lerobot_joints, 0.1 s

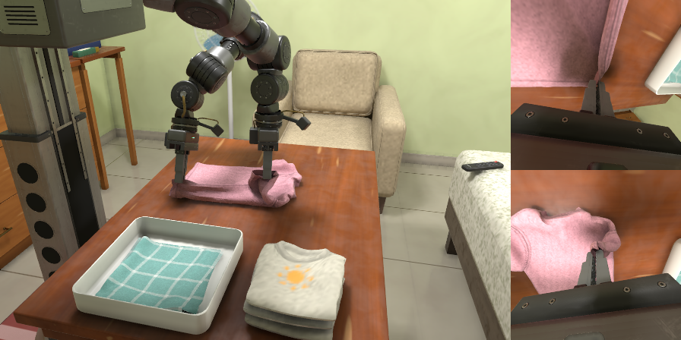R joints 81 -9 -126 65 -62 4 -22, 518 -35 74, 0 -13 -99, 17 -98 13, 4. L joints 60 6 -111 105 -46 -34 -5, 295 -59 49, -3 -39 -92, 3 -92 39, 3. Torso joints 833. Camera 677 -901 510, -19 88 -44, 98 21 0
{"right_j1.pos": 80.8, "right_j2.pos": -9.2, "right_j3.pos": -126.2, "right_j4.pos": 64.8, "right_j5.pos": -61.8, "right_j6.pos": 3.9, "right_j7.pos": -21.7, "right_grip.pos": 4, "left_j1.pos": 59.8, "left_j2.pos": 6.1, "left_j3.pos": -110.8, "left_j4.pos": 104.8, "left_j5.pos": -46.3, "left_j6.pos": -33.8, "left_j7.pos": -5.3, "left_grip.pos": 3, "t1.pos": 833.5}

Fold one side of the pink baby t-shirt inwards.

{"right_j1.pos": 78.2, "right_j2.pos": -11.7, "right_j3.pos": -125.6, "right_j4.pos": 59.8, "right_j5.pos": -63.0, "right_j6.pos": 3.3, "right_j7.pos": -26.7, "right_grip.pos": 6, "left_j1.pos": 58.4, "left_j2.pos": 8.4, "left_j3.pos": -111.2, "left_j4.pos": 105.0, "left_j5.pos": -42.3, "left_j6.pos": -34.1, "left_j7.pos": -9.5, "left_grip.pos": 6, "t1.pos": 835.4}
